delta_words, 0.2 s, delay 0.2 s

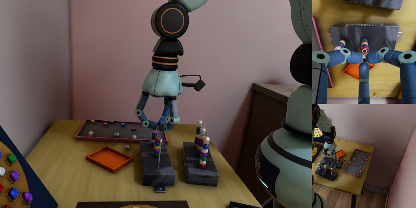R 26 222 527, 0 100 1, -40 1 -91, 10, tips 0 -12 133, 12 7 133, -11 6 133. Base. Camera 1150, 3 29 96, 100 -9 0

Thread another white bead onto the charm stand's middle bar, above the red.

R down 19 tipaway 0 close 4t500501500i498499499m502500499 B500500500
